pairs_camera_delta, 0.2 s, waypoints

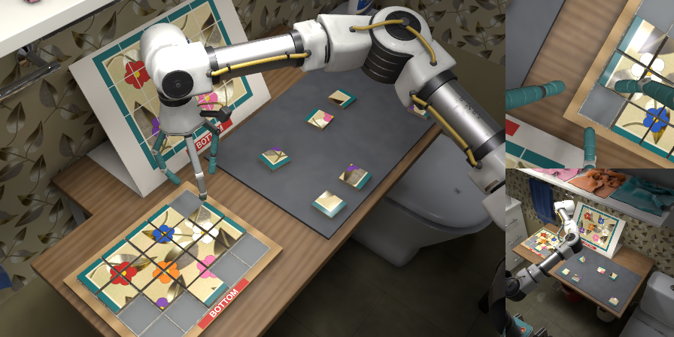R -111 26 1049, 10 73 67, -65 56 -51, 69, tips 0 -41 200, 36 21 200, -36 20 200. Base. Camera 859, 1 -67 -74

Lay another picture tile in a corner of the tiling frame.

position x=+57 y=-41 z=+36 rotation rx=+0.7 ry=-0.3 rz=+0.8 grip=+1 thumb thumb_x=+0 thumb_y=+0 thumb_z=+0 index index_x=+0 index_y=+0 index_z=+0 middle middle_x=+0 middle_y=+0 middle_z=+0 | base forward=+0 left=+0 turn_left=+0.0
